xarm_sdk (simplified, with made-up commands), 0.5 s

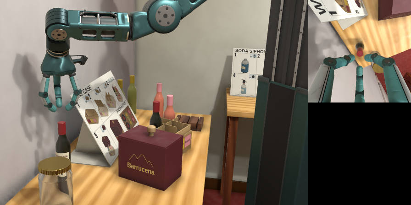R 598 -171 240, 0 0 -100, 5 100 0, 29, tips 0 -23 152, 20 12 152, -19 11 152. Base. Camera 760 811 537, -41 -87 -28, -91 42 2
arm.set_servo_cartesian([597.7, -171.2, 240.2, -180.0, -0.1, 176.9])
arm.set_gripper_position(169)
arm.move_thumb(0.0, -23.1, 152.2)
arm.move_index(20.3, 11.7, 152.0)
arm.move_middle(-19.4, 11.2, 152.2)
base.move(0.0, 0.0, 0.0)

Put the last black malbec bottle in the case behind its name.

arm.set_servo_cartesian([597.4, -171.2, 216.5, -180.0, -0.1, 177.0])
arm.set_gripper_position(171)
arm.move_thumb(0.0, -22.7, 152.2)
arm.move_index(20.2, 12.1, 151.9)
arm.move_middle(-19.3, 11.3, 152.3)
